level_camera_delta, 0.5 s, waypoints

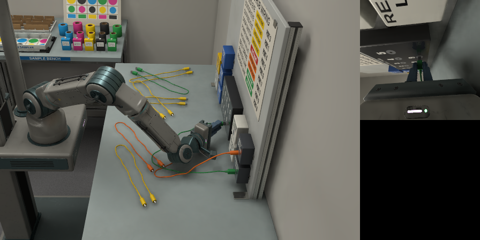R 185 902 1210, 65 -1 76, 0 100 1, 13. Base. Camera 968, 3 59 81, 100 -4 0

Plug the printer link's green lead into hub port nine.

R509500501500500500487 B500500500
